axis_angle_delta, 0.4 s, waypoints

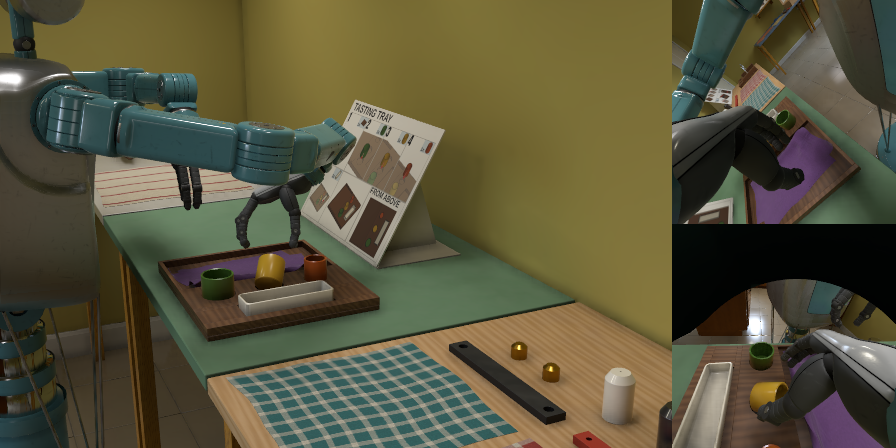R 376 -331 904, -37 -36 -86, -69 72 0, 74, tips 15 2 124, 21 91 125, 4 91 125. L 321 -138 952, 1 -2 -100, 31 95 -1, 43, tips 15 -18 124, 21 -76 125, 4 -76 125. Base. Camera -462 -1595 1400, 59 75 -30, 78 -62 -2

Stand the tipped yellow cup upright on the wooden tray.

right position: -0.1 0.1 -1.3; rotation: -0.54 -0.65 -0.54 0.1; gripper: 6.7; thumb: 0.0 0.4 0.0; index: 0.0 -0.4 0.0; middle: 0.0 -0.2 0.0
left position: 0.0 0.0 0.0; gripper: 4.4; thumb: 0.0 0.0 0.0; index: 0.0 0.0 0.0; middle: 0.0 0.0 -0.1
base: 0.0 0.0 0.0
